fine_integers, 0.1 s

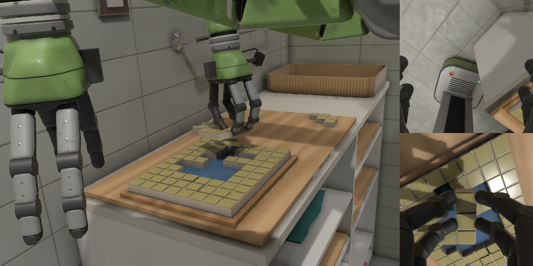R 421 -283 99, -10 10 -99, -67 73 14, 19, tips 18 -18 146, 18 18 146, -18 17 146, -18 -18 146. L 555 132 168, 0 0 -100, 30 -95 0, 126, tips 18 74 147, 18 -74 147, -18 -74 147, -18 74 147. Base. Camera 356 451 330, 18 -93 -31, -98 -16 -8
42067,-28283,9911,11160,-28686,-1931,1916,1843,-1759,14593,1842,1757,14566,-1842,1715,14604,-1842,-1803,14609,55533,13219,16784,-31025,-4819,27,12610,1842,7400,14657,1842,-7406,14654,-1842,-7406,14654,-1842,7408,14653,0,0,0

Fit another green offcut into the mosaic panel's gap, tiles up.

42280,-23227,9447,14687,-26750,-2151,451,1843,-428,14049,1842,-177,13821,-1842,-276,13761,-1842,227,13790,55530,13219,16787,-31031,-4821,25,12610,1842,7400,14657,1842,-7406,14654,-1842,-7406,14654,-1842,7408,14653,10,4,1
